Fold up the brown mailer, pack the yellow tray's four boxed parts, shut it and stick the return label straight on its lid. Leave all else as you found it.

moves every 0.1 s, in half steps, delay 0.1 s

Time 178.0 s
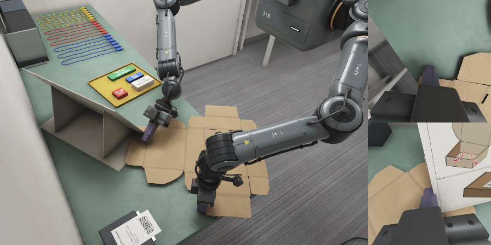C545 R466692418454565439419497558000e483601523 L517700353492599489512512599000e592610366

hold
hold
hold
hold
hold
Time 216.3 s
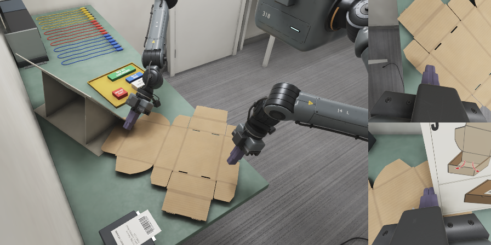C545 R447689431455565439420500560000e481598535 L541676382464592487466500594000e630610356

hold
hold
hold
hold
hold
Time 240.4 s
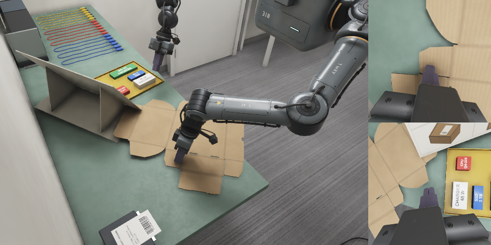C545 R471666498475588460415501553000e501578596 L500698398474595484531524592000e583616375

hold
hold
hold
L504508497
hold
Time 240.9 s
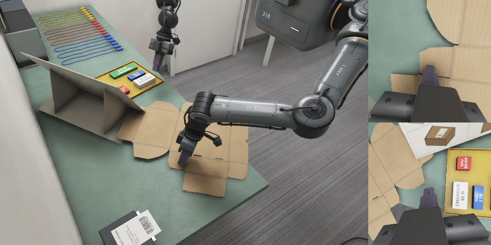C545 R471666498475588460415501553000e501578595 L501698397475595484531524592000e583616375

R501500503
hold
hold
R500500500
hold
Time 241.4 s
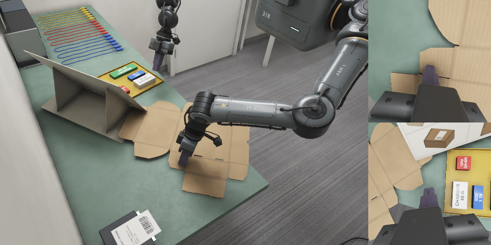C545 R471666498475588460415501553000e501578596 L501698397475595484531524592000e583616375

hold
hold
hold
hold
hold
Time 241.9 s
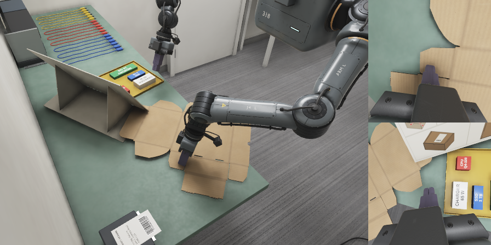C545 R471666498475588460415501553000e501578596 L501698397475595484531524592000e583616375

hold
hold
hold
hold
hold
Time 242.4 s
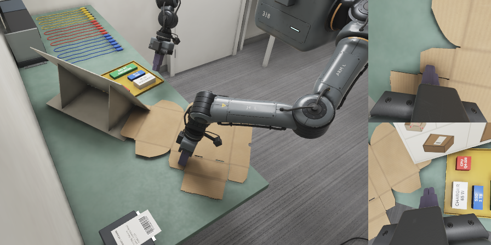C545 R471666498475588460415500553000e501578596 L501698397475595484531524592000e583616375

hold
hold
hold
hold
hold
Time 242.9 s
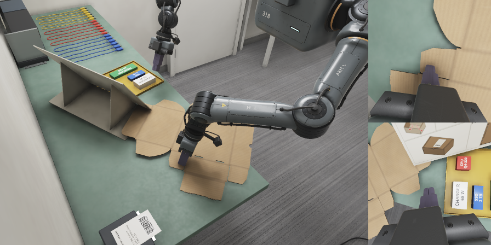C545 R471666498475588460415500553000e501578596 L501698397475595484531524592000e583616375

hold
hold
hold
hold
hold
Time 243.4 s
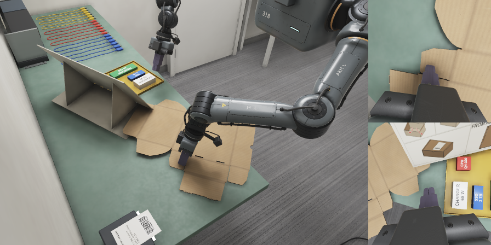C545 R471666498475588460415501553000e501578596 L501698397475595484531524592000e583616375

hold
hold
hold
hold
hold
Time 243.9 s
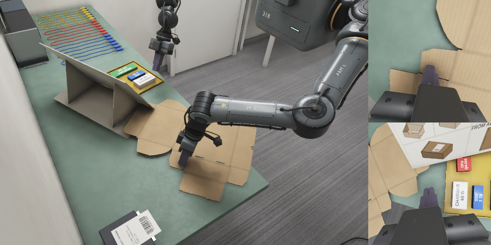C545 R471666498475588460415501553000e501578596 L501698397475595484531524592000e583616375

hold
hold
hold
hold
hold
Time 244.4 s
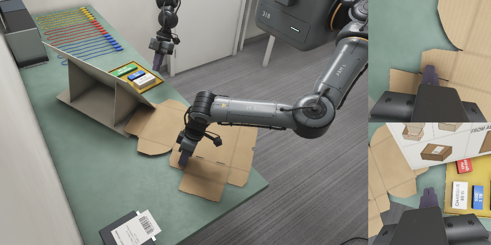C545 R471666498475588460415501553000e501578596 L501698397475595484531524592000e583616375

hold
hold
hold
hold
hold
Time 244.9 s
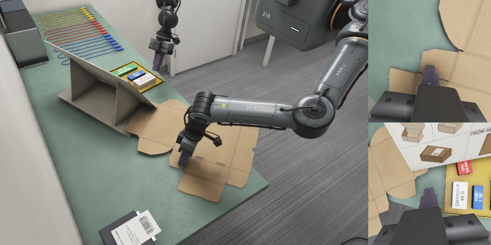C545 R471666498475588460415500553000e501578596 L501698397475595484531524592000e583616375

hold
hold
hold
hold
hold
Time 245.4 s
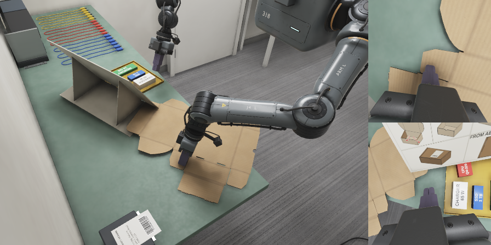C545 R471666498475588460415501553000e501578596 L501698397475595484531524592000e583616375

hold
hold
hold
hold
hold
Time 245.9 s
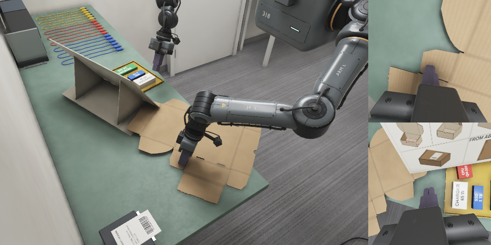C545 R471666498475588460415501553000e501578596 L501698397475595484531524592000e583616375

hold
hold
hold
hold
hold
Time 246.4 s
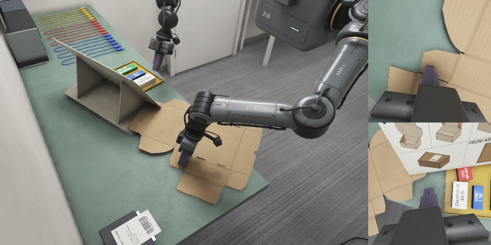C545 R471666498475588460415501553000e501578596 L501698397475595484531524592000e583616375

hold
hold
hold
hold
hold
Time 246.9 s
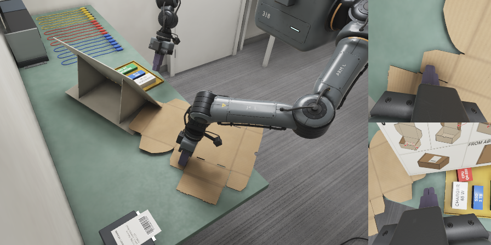C545 R471666498475588460415501553000e501578596 L501698397475595484531524592000e583616375

hold
hold
hold
hold
hold
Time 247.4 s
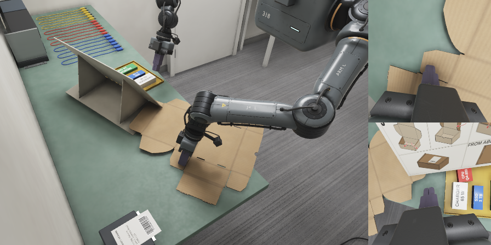C545 R471666498475588460415500553000e501578596 L501698397475595484531524592000e583616375

hold
hold
hold
hold
hold
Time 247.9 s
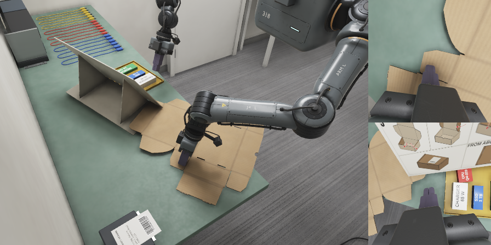C545 R471666498475588460415501553000e501578596 L501698397475595484531524592000e583616375

hold
hold
hold
hold
hold
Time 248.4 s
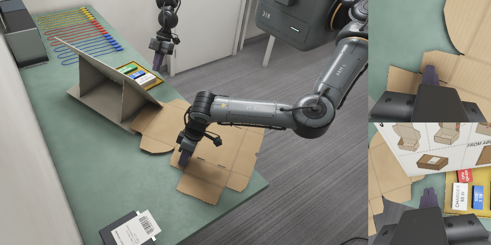C545 R471666498475588460415501553000e501578596 L501698397475595484531524592000e583616375

hold
hold
hold
hold
hold
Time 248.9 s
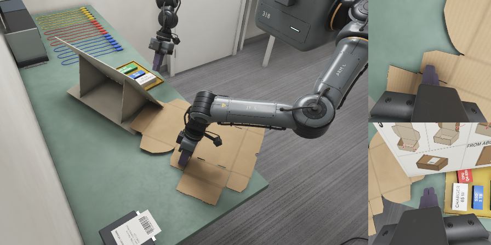C545 R471666498475588460415501553000e501578596 L501698397475595484531524592000e583616375

hold
hold
hold
hold
hold
